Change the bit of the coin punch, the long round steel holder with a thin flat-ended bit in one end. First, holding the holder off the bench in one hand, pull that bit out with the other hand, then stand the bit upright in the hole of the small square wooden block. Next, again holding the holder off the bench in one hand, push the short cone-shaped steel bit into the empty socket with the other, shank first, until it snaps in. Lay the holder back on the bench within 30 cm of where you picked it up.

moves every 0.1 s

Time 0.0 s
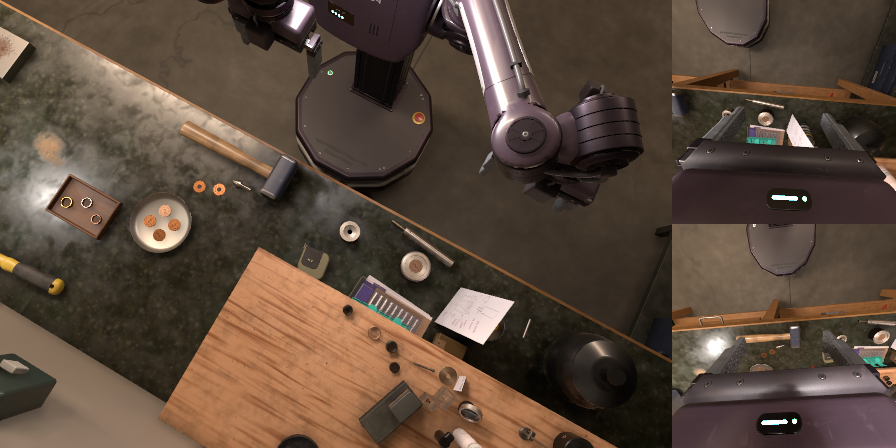C579 R480665349500600500588500452110e453626422 L573668296500600500588500452110e545628367

R500500502500500500460 L500499502500500500460
R498502495500496496460 L506503498502506497460
R494506486499491491460 L515508492505514492460
R490512475498485485500 L523512485509524488500
R488516466496480480460 L528513481513534487460
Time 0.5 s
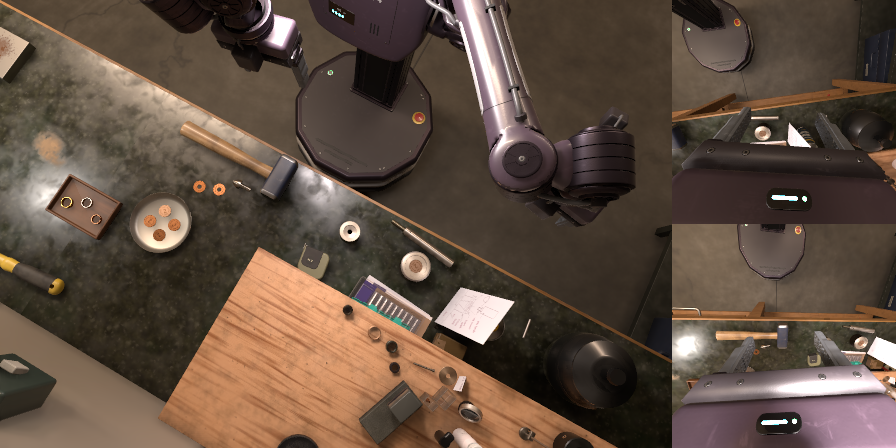C579 R478669341518598500593483468079e447630415 L581672292514599509570496429086e545630361

R487519463494477478460e475528466 L526511482515540489460
R487519464492476478460e480527471 L522507484516544493460
R487520466488476479469e481529473 L517504488517547498465
R487522465484476480500e481534472 L511502490518548502500
R486526463481476482500e482538473 L506501491519548504500
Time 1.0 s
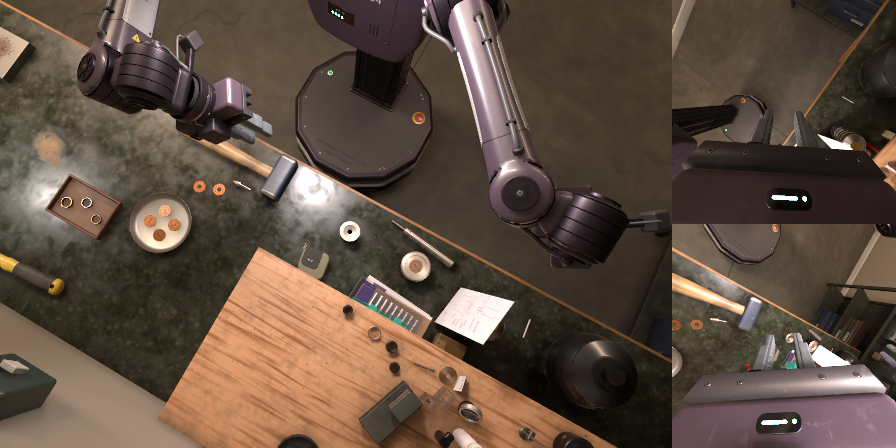C579 R470681320555583498582446519026e435646399 L590676283533592519491523403029e545633355

R486529463477476483500e484541474 L503501492519547506500
R486530464474477485500e487548472 L500501495519547508500
R487530465472478488500 L498500498519547509500
R490527471474481490500 L496500500520547510500
R492521479479487493500 L495501502520546510500
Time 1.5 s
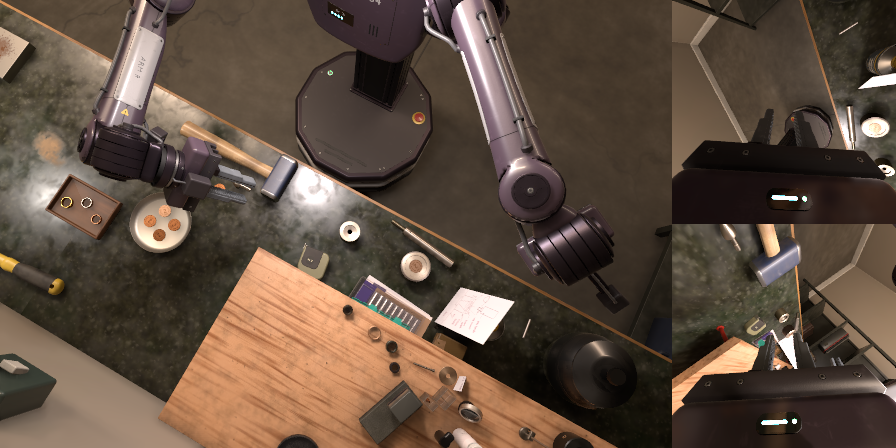C579 R463697301576564491550451572026e428672385 L589677280537590523418543463029e545633355

R495512488486493496500 L495501504519546510500
R499504497494497499500 L494501505519546511500
L493502506520547511500
L493504506519547511500
L491506505518547512500
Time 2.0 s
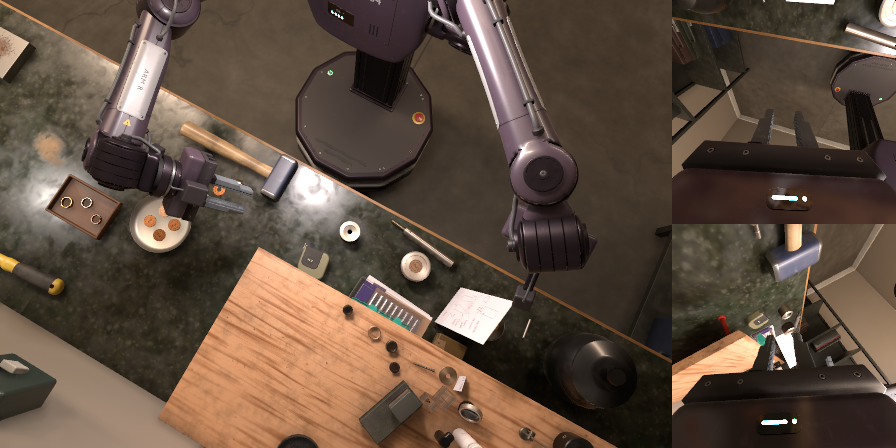C579 R463700298578562489545457578026e429678382 L586679282539589522420522556029e546631359

L490508506518546512500
L489510506517546513500
L487513505516547514500
L485519504514546515500
L481525502512544517500
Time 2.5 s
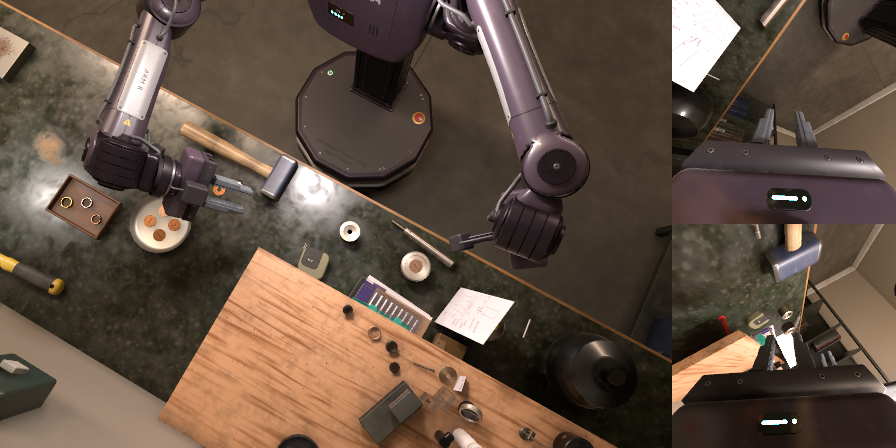C579 R463700298578562489545457578026e429678382 L578687284532593516495485599029e549629362

L475532499509541520500
L470538496506537523500
L468542493503529524500
L468544489500521524500e510511472
L472538489498513521500e504514472
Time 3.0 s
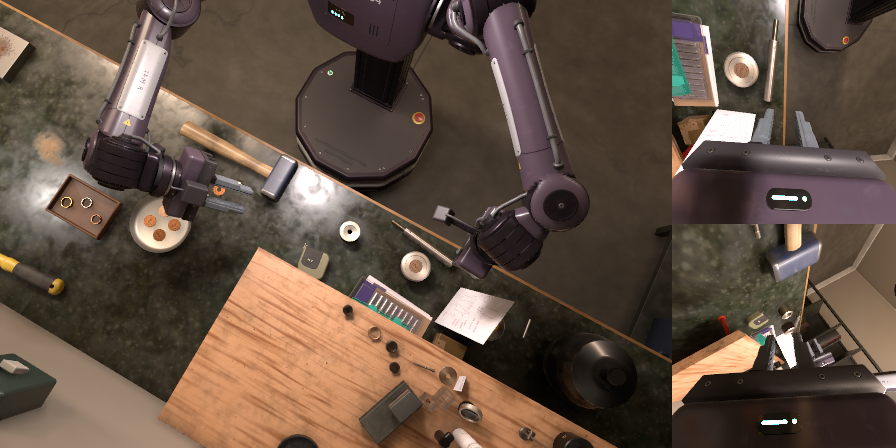C579 R463699298578562489545457578026e429678382 L561709280499599512556491582029e554631354

L478529492498507516500
L487516496498503509500
L495505499499500504500
L499500501
hold
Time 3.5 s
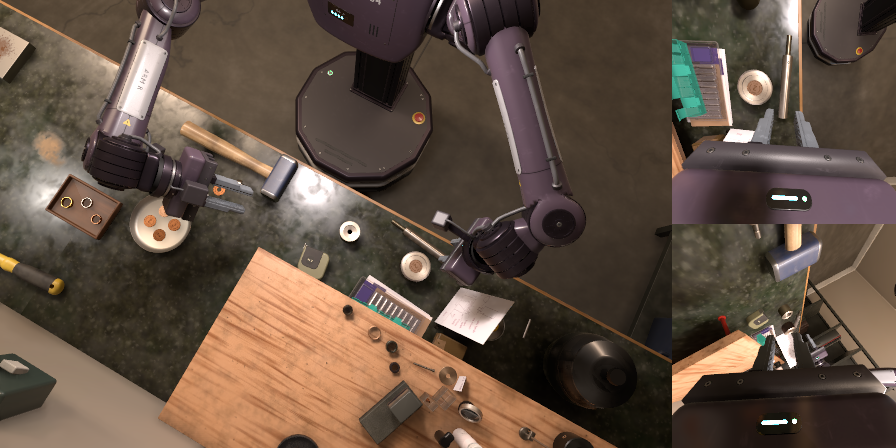C579 R463699298578562489545457578026e429678382 L557716277487599510560500580029e555633349

hold
hold
hold
R501499504 L500499503
hold
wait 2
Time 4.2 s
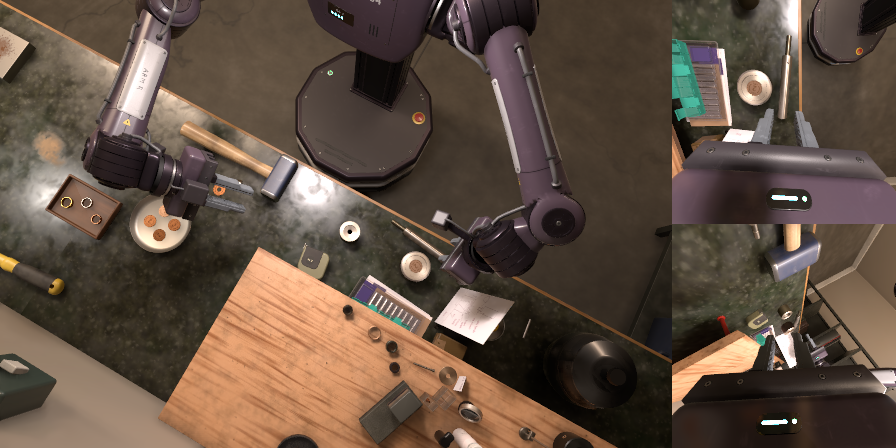C579 R463699298578562489545457578026e429678382 L557716278487599510560500580029e555633349

R494502495500505495500
R487505487501511490500
R480509480502515486500
R475510475502519483500
R473510473502520482500
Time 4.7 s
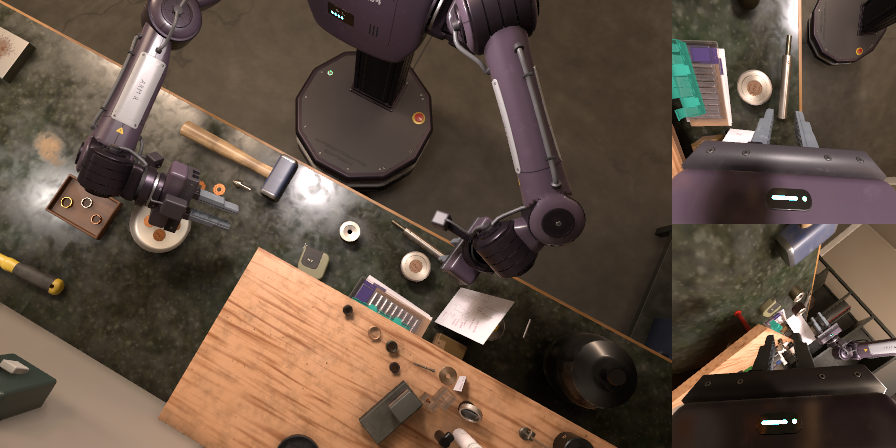C579 R454703289585546472551445566026e427687381 L557716278487599510560500580029e555633349

R473510473502521482500
R473510473501521482500
R474509474501520483500
R479507480501516487500
R486505487501511491500
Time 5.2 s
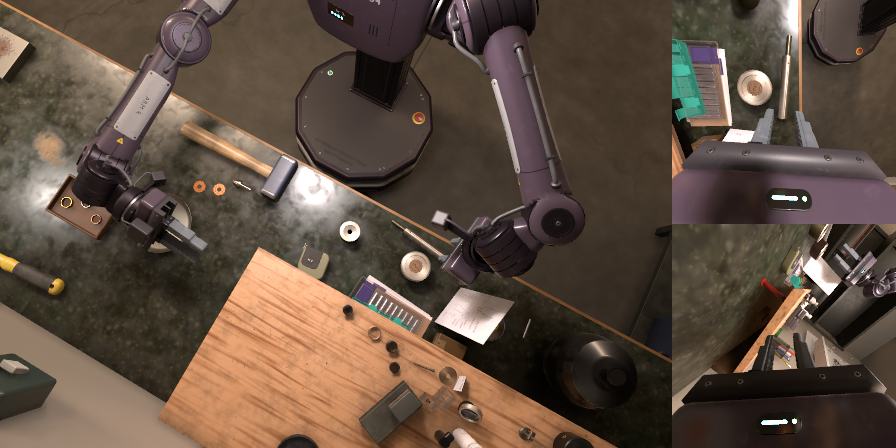C579 R440709274580521444551426544026e429701380 L556716278487599510560500580029e555633349

R494502494500506495500
R499500500500502498500
R501499502
hold
hold
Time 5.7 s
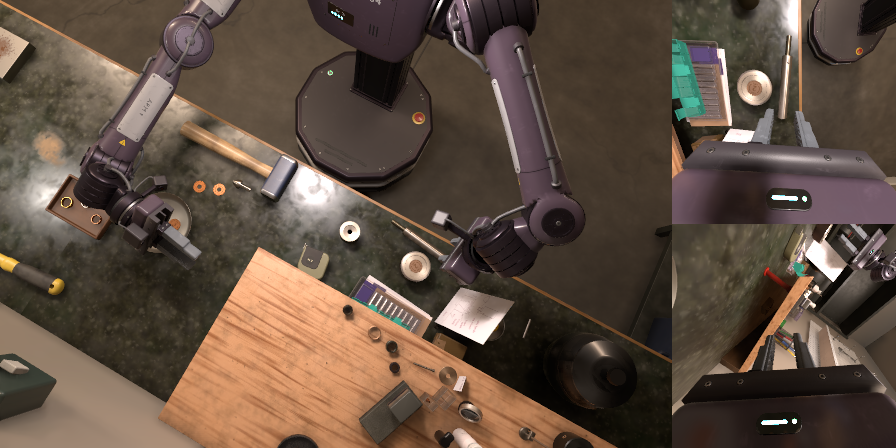C579 R438710272578518440550424541026e429703380 L557716278487599510560500580029e555633349

hold
hold
R502498504
hold
R502498504
hold
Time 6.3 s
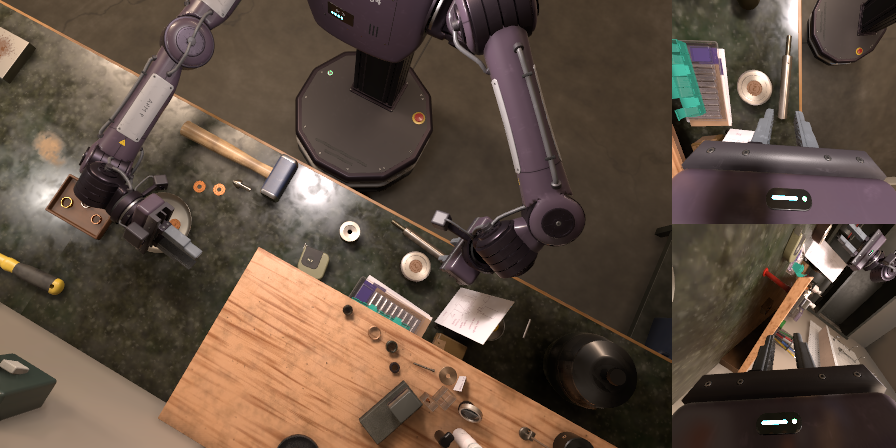C579 R438709272578518440550424541026e429703379 L557716278487599510560500580029e555633349

hold
hold
R501498503e496496502 L500497501
R501492503e497491502 L500492501e501495497
R501485503e499486501 L500485502e500487497
R502478503e500481500 L500479502e501482498
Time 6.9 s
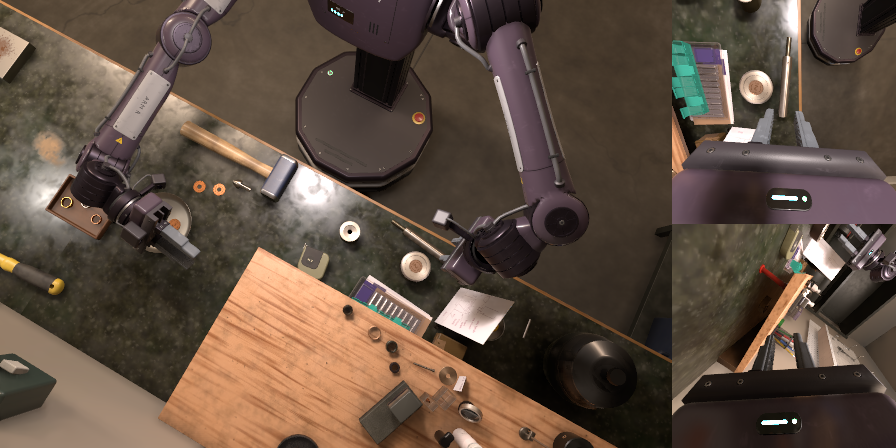C579 R438706272578518440550424541026e429699380 L557712278487599510560500580029e555630349

R502474504e500478500 L500474502e503480498
R502474504e500478500 L500475501e503480497
R501477503e500479500 L500477501e502480497
R501478503e499479500 L500478501e501481497
R501479503e499480501 L500478502e500481497
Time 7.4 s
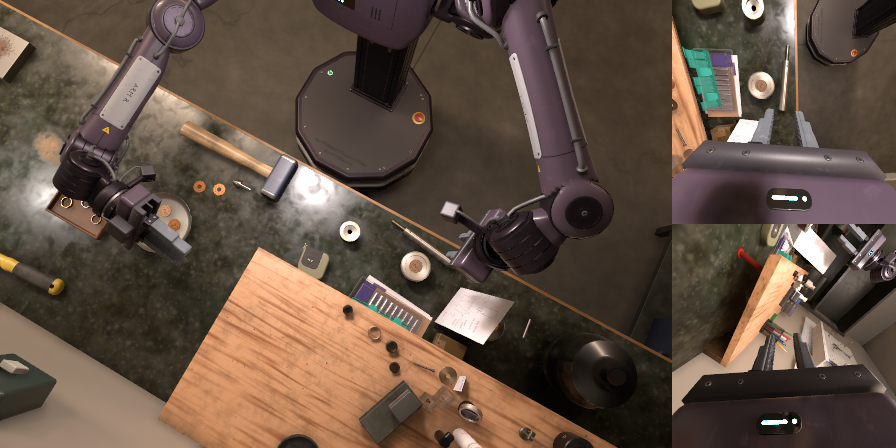C579 R438693272578518440550424541026e429687380 L556699278487599510560500580029e556618350

R501479503e500480500 L500479502e500482497
R501480504e500481500 L500480502e501482497
R502480504e500481500 L500480501e501482496
R502480503e500480500 L500480501e500482496
R501483503e500482501 L500484502e498483495
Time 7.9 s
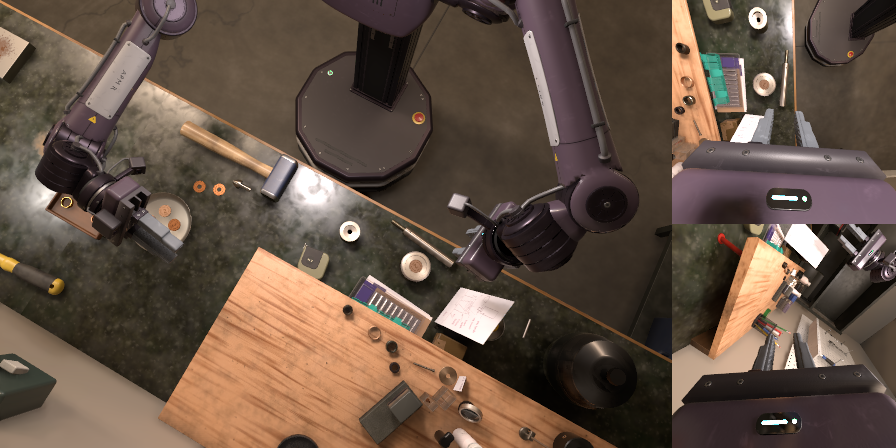C579 R438682272578518440550424541026e429675380 L556688278487599510560500580029e556606350

R501490504e499488501 L500490502e498489496
hold
R501499503
hold
hold
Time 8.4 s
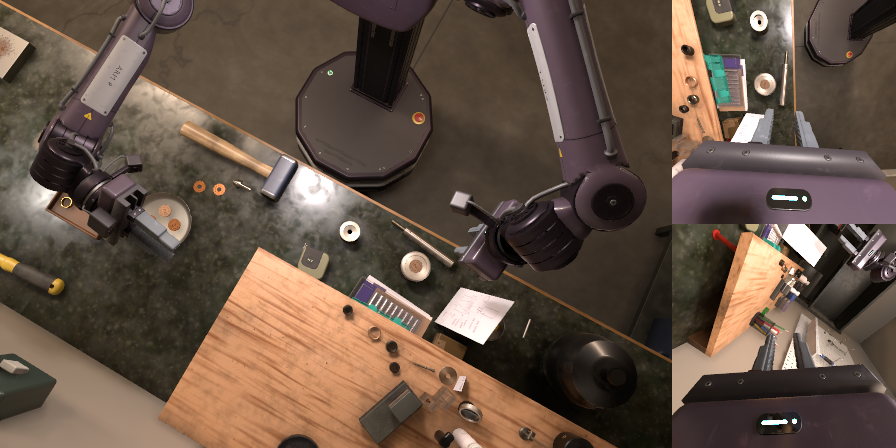C579 R438679272578518440550424541026e428672380 L556686278487599510560500580029e555603349

hold
L510490501500498493540
L522480499501495485540
L532469498502493478540
L540462497502491472540
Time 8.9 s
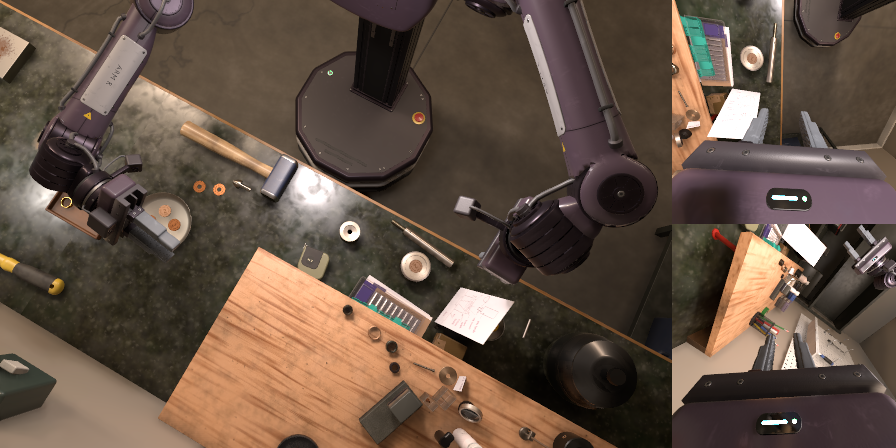C579 R438679272578518440550424541026e428672380 L568675276512599512551484584052e553603350

L544458496501490469540
L544456497500490468540
L544454497498490467536
L544454496497491467500
L543453496496493467500
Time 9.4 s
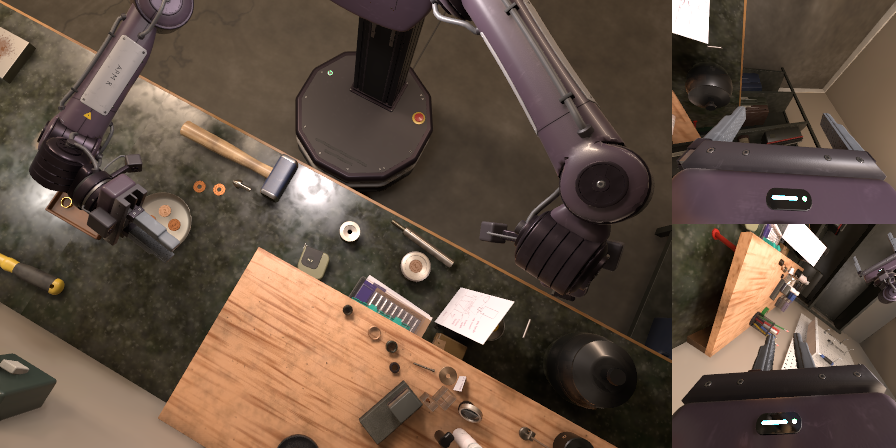C579 R438679272578518440550424541026e429672380 L592651274563576517517465592110e541610347

L543453496494494467500
L542452495493495467500
L539452497493495467500
L525455504494494467500
L506460512495492467500
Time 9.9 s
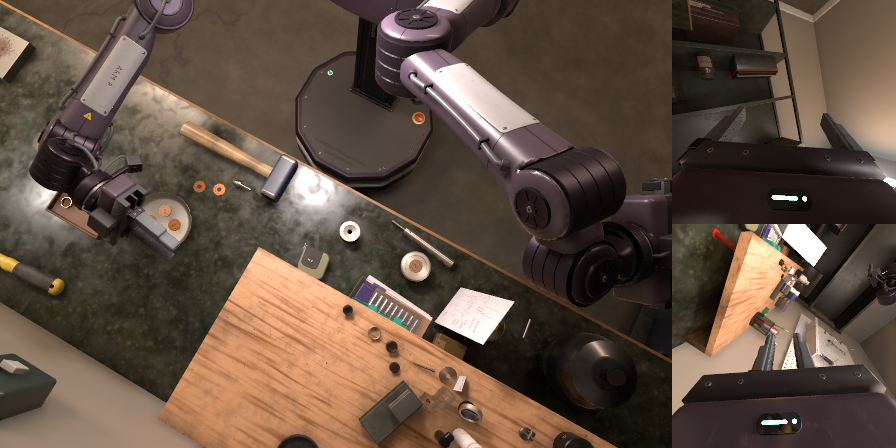C579 R438679272578518440550424541026e429672380 L610626273594528521486475596110e528634334

L482467523497488469500
L463474533498484471500
L455478537498483471500
L454479538499483471500
L454480537499484471500
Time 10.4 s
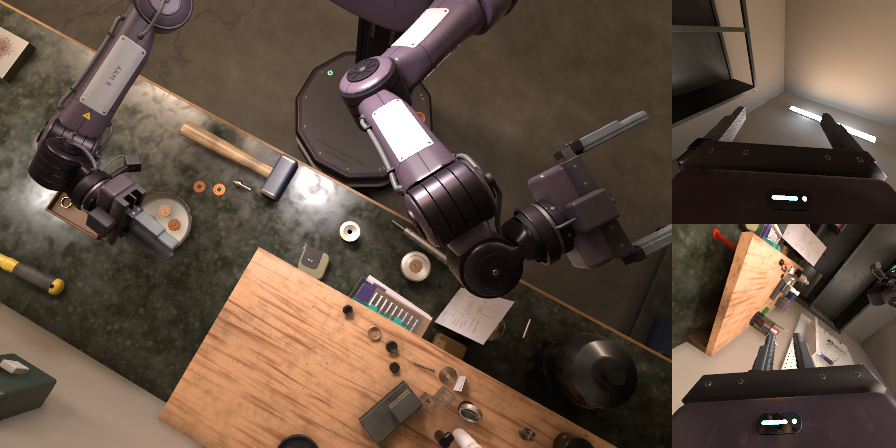C579 R438679272578518440550424541026e428672380 L588613290586478547451496587110e518661333

L453481536500485471500
L452481536501485470500e522563491
L452480536501486469500e541566485
L452481535501487470500e561562485
L452483534503488471500e577550484
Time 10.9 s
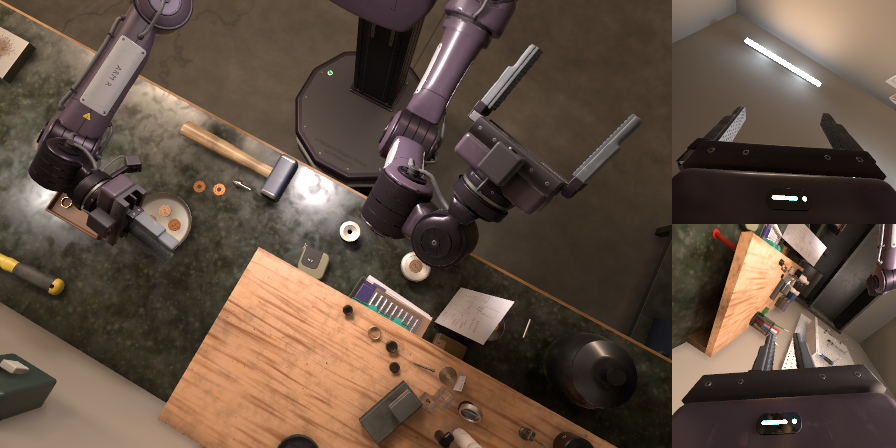C579 R438679272578518440550424541026e429672380 L562602308548439563437527573110e536695327

L451484533504490470500e588535487
L450484531505490470500e591515490
L448485531506490469500e589497494
L446488530507491468500
L448502525503494467500
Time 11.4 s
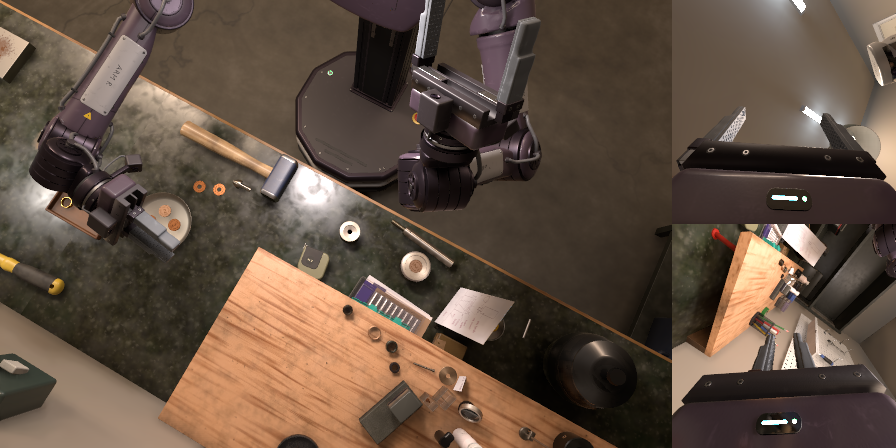C579 R438679272578518440550424542026e428672380 L534596324496420560450553568110e584701323

L453518519497498465500
L460534511492502465500
L466547506488507466500
L470553503487508466500
L471553502487508465500
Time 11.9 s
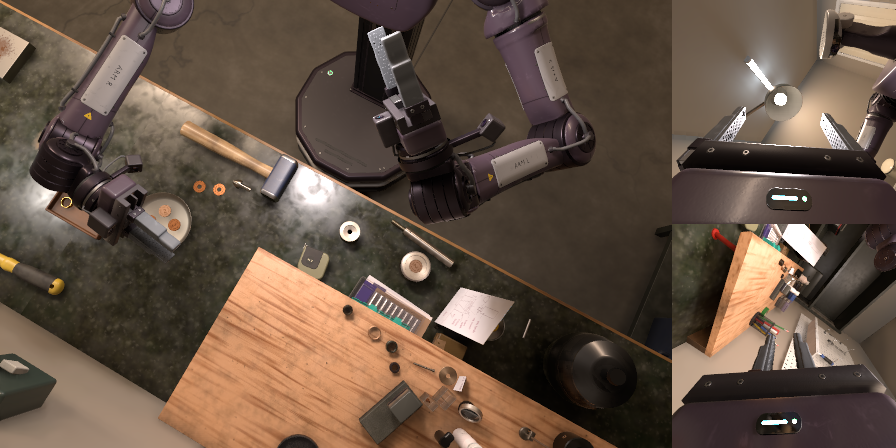C579 R438679272578518440550424541026e428672380 L514619328458449575501582557110e603691325

L472553502489505464500
L472553502490502464500
L474552501491499465500
L476550499492498467500
L476548498493496467500e497460495
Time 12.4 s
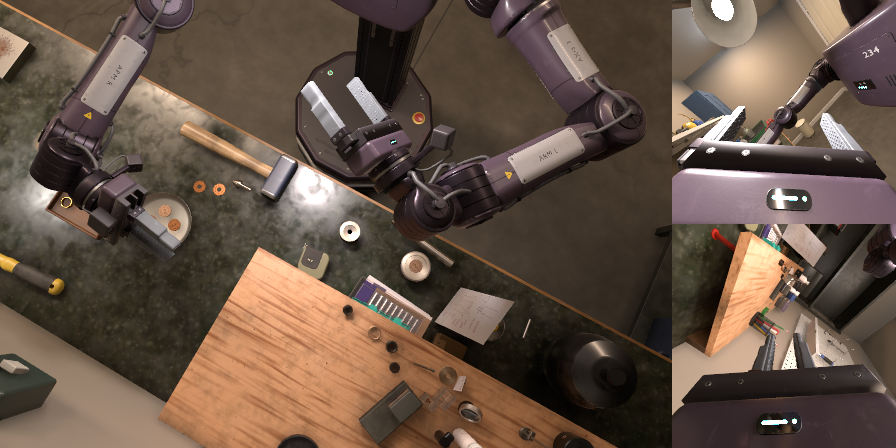C579 R438679272578518440550424541026e428672380 L499648327441495581555570544110e610671325

L475546498493493466500e489461494
L475545498492490466500
L475544497492487465500
L476545497492485466500
L476547497492483467500
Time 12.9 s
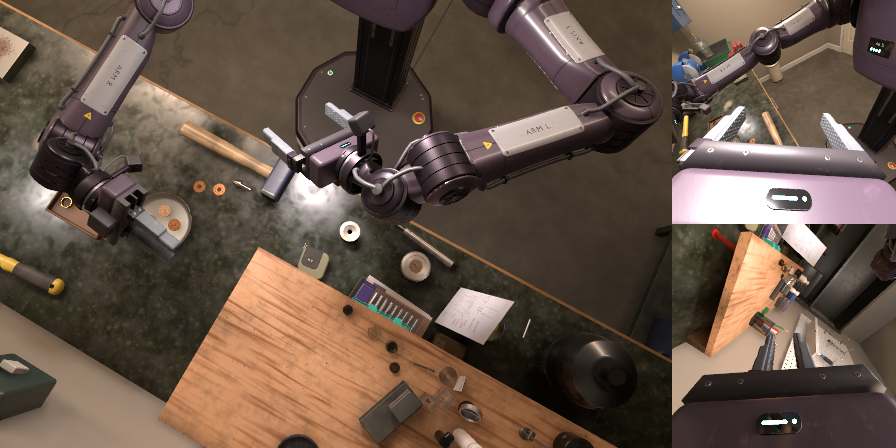C579 R438679272578518440550424542026e429672380 L486673324438545564578531554110e602652322

L476551496493481468500
L476556495492478471500
L477559494491477473500
L479560495492476475500
L482551496493479479500
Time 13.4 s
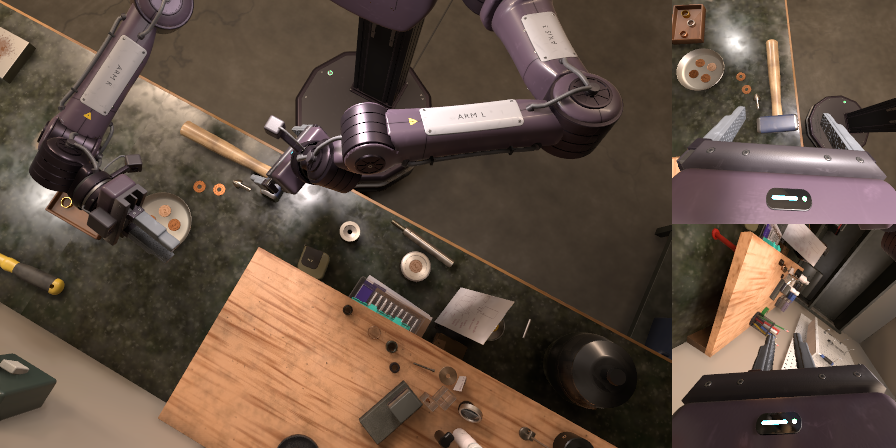C579 R438679272578518440550424541026e429672380 L473705321452582532558502581110e584645317

L487537498494485484500
L493522499496491490500
L497509501
L500501501499499500500
hold
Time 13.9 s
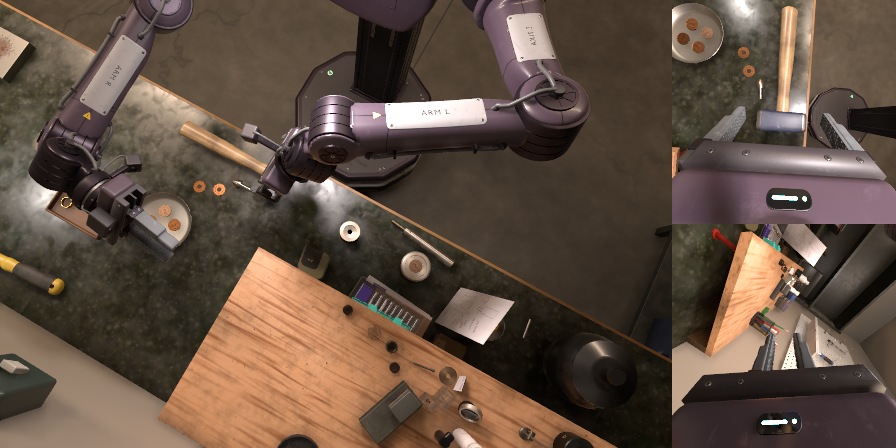C579 R438679272578518440550424541026e428672380 L470713320459588522548500588110e574644316

hold
R502499503
L500501502
L500510501
L500520500
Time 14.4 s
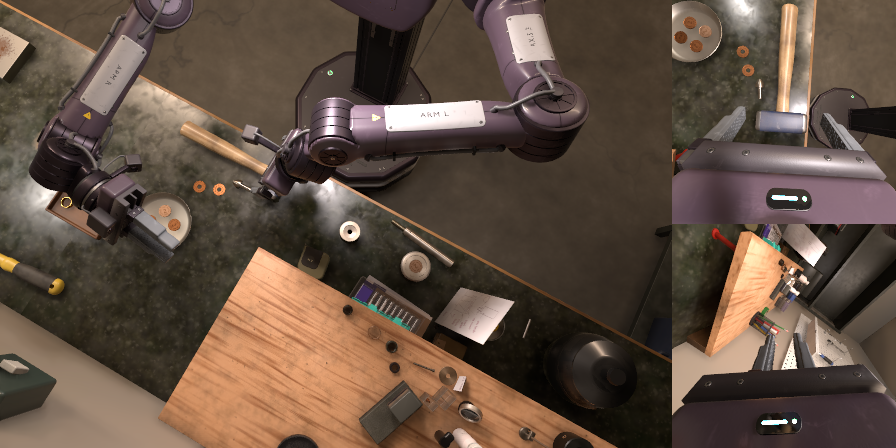C579 R438679272578518440550424542026e429672380 L470716320459588522548500587110e574645316

L500527500
L500529501e494511497
L501525501
L501520501
L501518501
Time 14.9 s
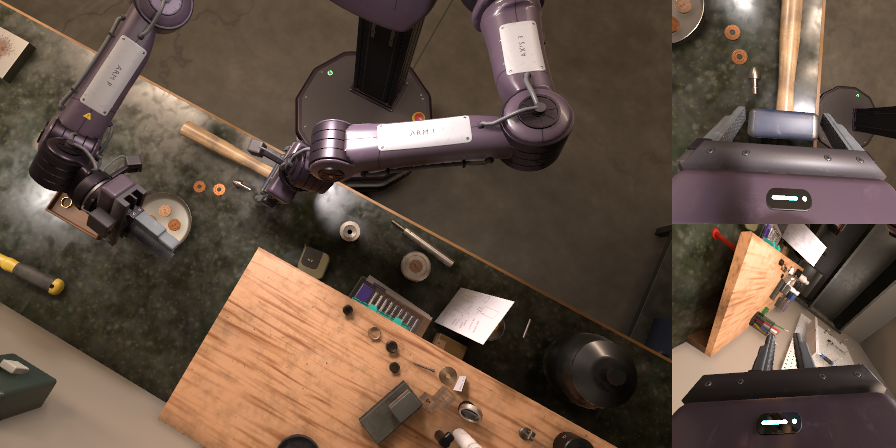C579 R438679272578518440550424542026e429672380 L470730320459588523549500587110e572650314

L501516501
L500509501
L500502501
hold
L501499501500499500460
L501499501500499500460
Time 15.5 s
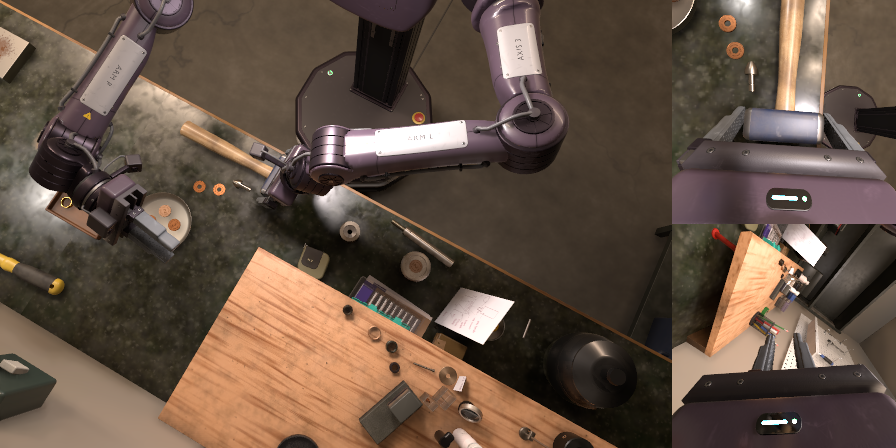C579 R438679272578518440550424542026e429672380 L470734320459588522548500588110e572653314

L501499501500500500460
hold
L500499501500500500460
L500500501500500500490
L500500501500500500490
L500500501500500500490
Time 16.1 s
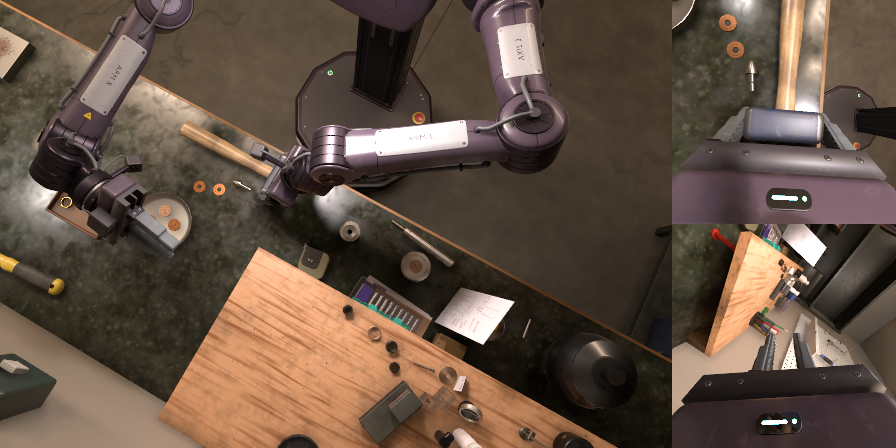C579 R438679272578518440550424542026e429672380 L470734319459588522548500588095e572653314

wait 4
L500492501
L500483501
L499474501
L500472502
L502473502
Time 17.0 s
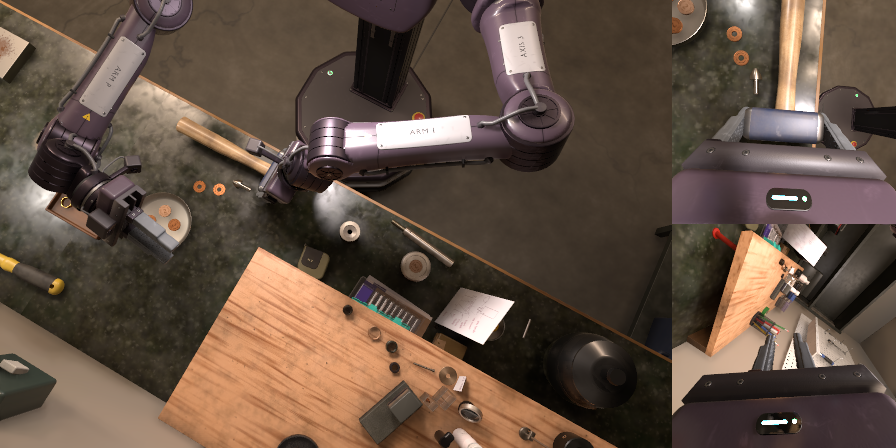C579 R438679272578518440550424541026e429672380 L470727320460589522548500588095e572649314

L501477501
L500486500
hold
hold
hold
